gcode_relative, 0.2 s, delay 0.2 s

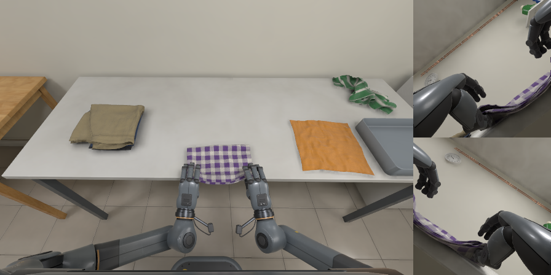R 441 -153 841, 91 12 -40, 39 5 92, 31, tips 17 26 123, 26 72 124, 6 75 124, -15 72 121. L 443 43 844, 92 -6 -39, -39 4 -92, 40, tips 17 -19 123, 26 -75 124, 6 -76 124, -15 -74 121. Base. Head 0 52. Camera 125 0 1464, 62 0 -78, 0 -100 0

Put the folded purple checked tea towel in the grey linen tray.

T1 G91 G1 X4.3 Y-0.1 Z1.7 A-0.3 B4.4 C-0.5 S36.6
T1 M100 (thumb) 0.1 2.1 -0.1
T1 M100 (index) 0.1 -1.4 0.0
T1 M100 (ring) -0.1 -2.5 0.0
T2 G91 G1 X4.4 Y0.0 Z1.9 A0.5 B4.5 C-0.1 S34.6
T2 M100 (thumb) 0.0 -1.7 -0.3
T2 M100 (index) -0.1 0.2 -0.7
T2 M100 (middle) 0.0 1.4 -0.1
T2 M100 (ring) 0.3 -0.3 0.0
